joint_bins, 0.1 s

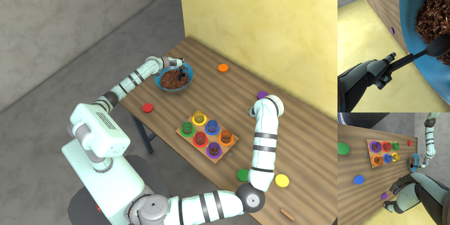R joints 82 54 -41 77 120 -104 -50, 617 -214 328, 61 -20 -77, -23 88 -41, 26, tips 13 20 104, 17 59 105, 4 59 105. L joints 38 42 -8 72 69 -34 -82, 702 388 149, 83 39 -40, -44 89 -5, 0, tips 55 -80 67, 19 -34 51, 4 -36 46. Torso joints 266. Base. Camera 58 -500 1292, 26 49 -83, 76 -63 -13

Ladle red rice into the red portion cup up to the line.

128 128 128 128 128 128 128 82 128 128 128 128 128 128 128 128 128 125 128 132 129 135 133 130 0 128 128 128 128 128 128 128 128 128 128 128 128 128
